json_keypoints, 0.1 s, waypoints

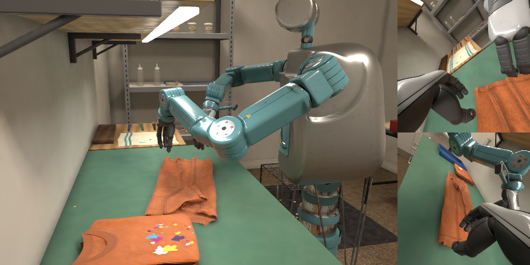R 432 -39 73, 2 4 -100, 40 91 5, 36, tips 15 22 124, 21 72 125, 4 72 125. L 565 35 82, 2 -3 -100, -54 84 -4, 36, tips 15 -21 124, 21 -73 125, 4 -73 125. Base. Camera 300 1142 414, 13 -96 -24, -99 -13 0
{"right": {"points": [429.0, -44.0, 192.5, 420.3, -64.3, 71.3, 442.7, -13.4, 74.0], "thumb": [14.8, 21.5, 124.0], "index": [21.2, 71.9, 124.9], "middle": [4.1, 72.4, 125.4]}, "left": {"points": [561.9, 38.6, 202.4, 549.6, 58.8, 81.4, 579.7, 11.4, 83.5], "thumb": [15.1, -21.5, 124.0], "index": [21.3, -72.6, 125.3], "middle": [4.2, -72.7, 125.0]}, "base": [0.0, 0.0, 0.000]}

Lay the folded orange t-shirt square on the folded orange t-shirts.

{"right": {"points": [427.1, -43.5, 189.5, 419.5, -65.1, 68.5, 439.5, -13.5, 70.7], "thumb": [14.9, 21.2, 124.1], "index": [21.2, 72.4, 125.2], "middle": [4.1, 71.9, 125.7]}, "left": {"points": [563.5, 19.7, 196.4, 551.8, 40.4, 75.4, 580.4, -8.1, 77.5], "thumb": [14.8, -21.2, 123.8], "index": [21.2, -72.4, 124.8], "middle": [4.3, -72.7, 125.0]}, "base": [0.2, 0.0, 0.000]}
